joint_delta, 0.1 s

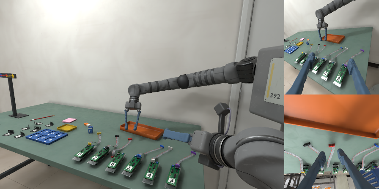R joints 66 56 -73 60 -95 87 73, 609 -426 71, 12 48 -87, -97 23 -1, 36. L joints 37 45 -51 122 -106 47 -69, 450 -14 202, 17 -92 -36, -91 0 -42, 100. Camera 626 400 430, -10 -98 -18, -100 9 2

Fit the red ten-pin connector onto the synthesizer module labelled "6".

R492495501499502489504500
